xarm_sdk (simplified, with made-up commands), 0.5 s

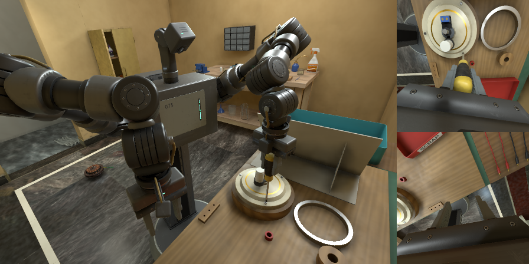R 490 -271 248, 0 0 -100, 0 -100 0, 56. L 508 76 238, 0 0 -100, 100 2 0, 29. Base. Camera 787 -345 634, -75 46 -48, 56 83 -7
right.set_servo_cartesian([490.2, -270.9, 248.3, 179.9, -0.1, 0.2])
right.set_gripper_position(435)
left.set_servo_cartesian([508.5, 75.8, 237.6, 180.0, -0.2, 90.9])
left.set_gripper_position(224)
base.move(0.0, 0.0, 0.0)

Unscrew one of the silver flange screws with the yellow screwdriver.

right.set_servo_cartesian([490.5, -270.7, 248.0, 179.9, -0.2, 0.2])
left.set_servo_cartesian([507.9, 78.1, 238.0, 180.1, -0.1, 19.4])
left.set_gripper_position(0)
